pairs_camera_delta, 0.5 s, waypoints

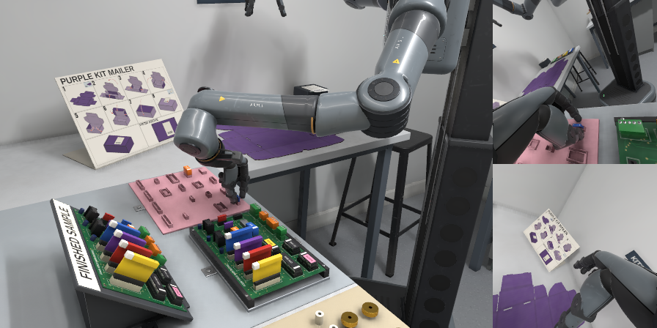R 63 -498 1378, 0 91 41, -96 -11 26, 96, tips 17 -13 122, 29 106 123, 6 107 125, -18 107 121. L -23 72 978, 8 90 44, -44 43 -79, 3, tips 17 -33 123, 25 -60 125, 6 -43 75, -13 -40 67. Base. Camera 1342, 0 -91 -41

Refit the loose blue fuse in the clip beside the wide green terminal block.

R: position x=+0 y=+0 z=+0 | L: position x=+0 y=+1 z=+0 grip=-3 thumb thumb_x=+0 thumb_y=-5 thumb_z=+0 index index_x=-1 index_y=+6 index_z=+0 middle middle_x=+0 middle_y=+0 middle_z=+0 ring ring_x=+0 ring_y=+0 ring_z=+0 | base forward=+0 left=+0 turn_left=+0.0
